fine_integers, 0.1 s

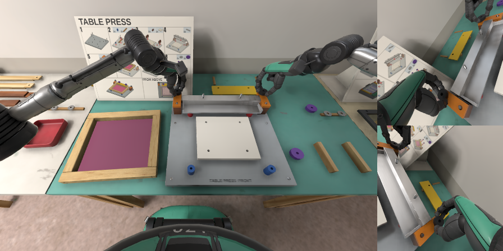R 553 -284 88, 0 0 -100, 88 48 0, 19, tips 12 30 124, 24 61 125, 7 66 125, -10 41 57, -22 41 51. L 555 47 86, 0 1 -100, -85 53 0, 19, tips 17 -30 124, 23 -66 125, 5 -62 124, -10 -42 57, -22 -41 52. Base. Head 0 46. Camera 143 1 441, 57 0 -82, 0 -100 0
55278,-28371,8781,-15961,-27019,-54,1898,1167,2991,12413,2449,6149,12498,651,6629,12507,-959,4146,5677,-2169,4134,5149,55499,4725,8621,-15204,27377,134,1905,1723,-3038,12387,2286,-6640,12541,532,-6246,12406,-996,-4169,5661,-2153,-4106,5152,0,0,0,11,8077

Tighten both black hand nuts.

55414,-28580,8839,-16708,-26582,-44,401,2178,6291,11006,2131,4743,11944,544,5000,11835,-967,4194,5602,-2138,4129,5138,55400,4507,8620,-14912,27596,170,448,1634,-6043,11084,2100,-4710,11880,513,-5126,11869,-1007,-4178,5636,-2129,-4144,5117,-6,2,-2,11,8070
